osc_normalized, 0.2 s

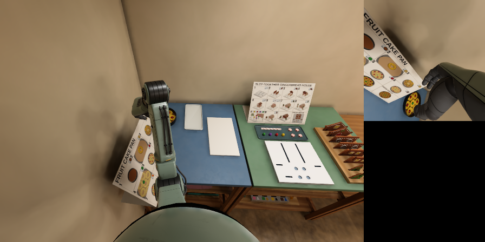R 621 185 371, 44 -24 -87, 19 97 -18, 60, tips 20 17 149, 27 96 150, 5 96 149, -16 97 146. Base. Camera 107 7 926, 67 5 -74, 7 -100 0

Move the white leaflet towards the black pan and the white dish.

[0.000, 0.000, 0.000, 0.000, 0.000, 0.000, -0.04, 0.000, 0.000, 0.000, 0.000, 0.000, 0.000, 0.000, 0.000, 0.000, 0.000, 0.000, 0.000, -0.253, -0.007, 0.101]
